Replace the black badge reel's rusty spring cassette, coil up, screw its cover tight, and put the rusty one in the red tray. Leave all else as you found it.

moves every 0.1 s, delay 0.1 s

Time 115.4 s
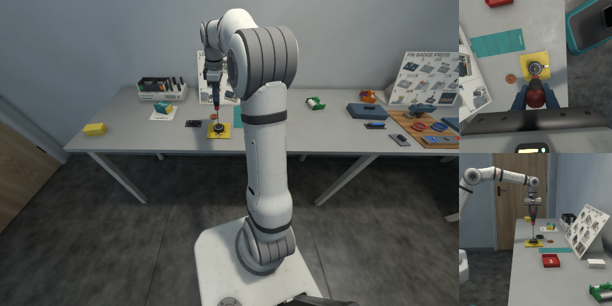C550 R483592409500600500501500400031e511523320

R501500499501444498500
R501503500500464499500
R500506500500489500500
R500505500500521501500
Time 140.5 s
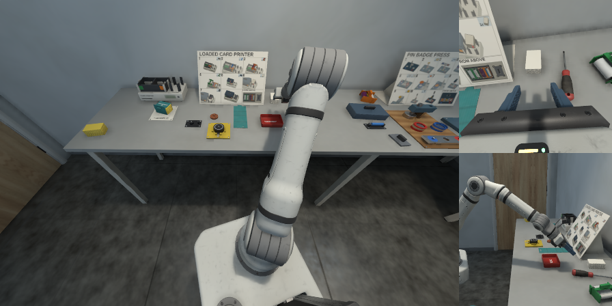C550 R566618457501569573600501497062e543533335

R432499490502483500500
R432501491502483500500
R431503490502483501500
R431505490502483501500
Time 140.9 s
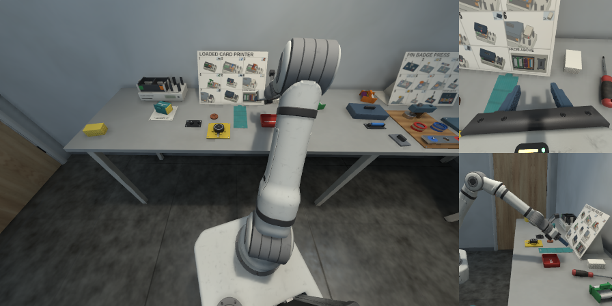C550 R538617453484566573598501521062e535528331

R432507490502483501500
R433509490501483501500
R433510489501484501500
R434513489502485501500
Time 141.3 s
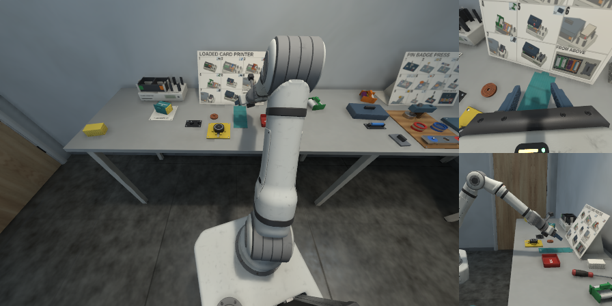C550 R509620448466564569590501543062e527528331

R434516489502487501500
R440517490501489500500
R447516491501492500500
R464512494501495501500
